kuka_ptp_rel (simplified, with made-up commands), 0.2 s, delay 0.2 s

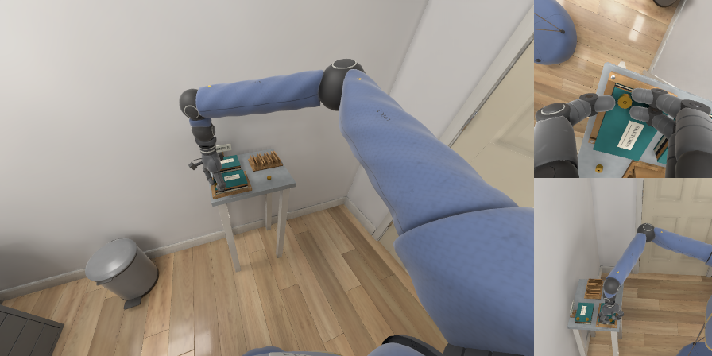R joints 101 8 -101 91 -80 11 145, 749 130 46, 0 0 -100, 89 46 0, 23, tips 0 -23 159, 15 22 160, -15 22 160. Torso joints 563. Base. Camera 142 -13 588, 75 -10 -65, -13 -99 0

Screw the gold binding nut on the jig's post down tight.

PTP_REL {A1 1.20, A2 -0.35, A3 -1.92, A4 0.13, A5 1.88, A6 1.11, A7 -20.65}
GRIP(22.7)
SET_torso({t1 1.1})
